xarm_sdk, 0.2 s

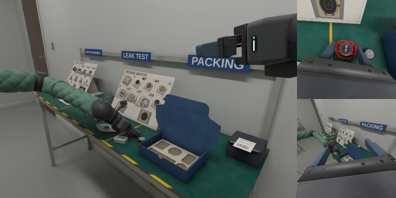R 581 -453 436, 58 81 -10, 81 -56 15, 110. L 761 15 19, 71 -17 -68, -23 -97 0, 65. Base. Camera 255 -556 438, 69 65 -31, 69 -73 1
right.set_servo_cartesian([581.0, -453.2, 435.9, 125.3, -79.5, 109.5])
right.set_gripper_position(850)
left.set_servo_cartesian([761.0, 15.3, 19.5, -179.8, -46.9, -13.3])
left.set_gripper_position(501)
base.move(0.0, 0.0, 0.0)

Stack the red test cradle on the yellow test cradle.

right.set_servo_cartesian([580.8, -453.1, 436.0, 125.0, -79.5, 109.7])
left.set_servo_cartesian([758.4, 16.3, 22.5, -179.9, -46.9, -13.3])
left.set_gripper_position(416)
